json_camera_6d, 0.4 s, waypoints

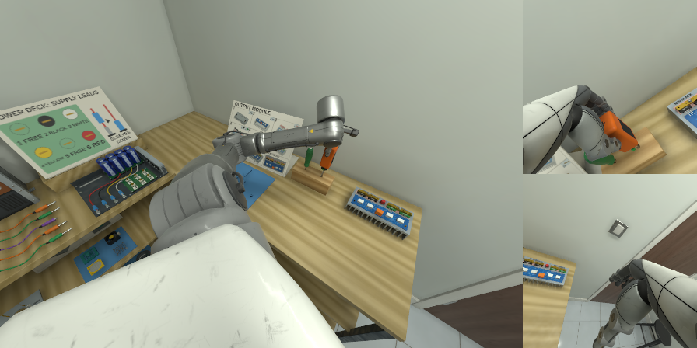R 472 105 253, 0 71 70, 89 -32 32, 104, tips 9 -10 133, 25 112 135, 7 113 135, -11 113 131. L 286 -96 716, 1 70 71, -61 57 -55, 35, tips 14 -24 134, 26 -75 136, 7 -75 136, -11 -47 60. Base. Head 63 45. Camera 660, 0 -71 -70
{"right": {"position": [0.472, 0.105, 0.253], "rotation": [-0.456, -0.625, 0.634, 0.890, -0.322, 0.323], "gripper": 0.104, "thumb": [0.009, -0.010, 0.133], "index": [0.025, 0.112, 0.135], "middle": [0.007, 0.113, 0.135], "ring": [-0.011, 0.113, 0.131]}, "left": {"position": [0.286, -0.096, 0.716], "rotation": [0.795, 0.424, -0.433, -0.606, 0.572, -0.553], "gripper": 0.035, "thumb": [0.014, -0.024, 0.134], "index": [0.026, -0.075, 0.136], "middle": [0.007, -0.075, 0.136], "ring": [-0.011, -0.047, 0.060]}, "base": [0.000, 0.000, 0.000], "head": [1.097, 0.779]}

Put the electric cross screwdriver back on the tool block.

{"right": {"position": [0.472, 0.105, 0.253], "rotation": [-0.456, -0.625, 0.633, 0.890, -0.323, 0.323], "gripper": 0.104, "thumb": [0.009, -0.010, 0.133], "index": [0.025, 0.112, 0.135], "middle": [0.007, 0.113, 0.135], "ring": [-0.011, 0.113, 0.131]}, "left": {"position": [0.286, -0.080, 0.732], "rotation": [0.800, 0.420, -0.429, -0.600, 0.574, -0.557], "gripper": 0.020, "thumb": [0.017, -0.076, 0.109], "index": [0.022, -0.046, 0.125], "middle": [0.005, -0.048, 0.123], "ring": [-0.011, -0.047, 0.060]}, "base": [0.000, 0.000, 0.000], "head": [1.096, 0.779]}
